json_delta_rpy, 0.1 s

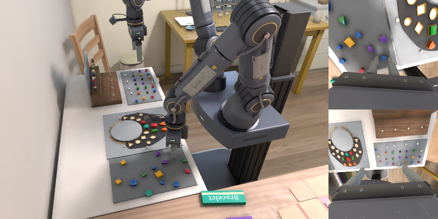R 408 -178 1034, 0 0 -100, 0 -100 0, 110. L 358 233 829, 0 0 -100, -38 -92 0, 26. Camera 555 830 1497, -21 -77 -61, -97 26 0

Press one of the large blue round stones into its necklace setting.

{"left": {"position": {"x": -0.1, "y": -0.8, "z": -1.2}}}
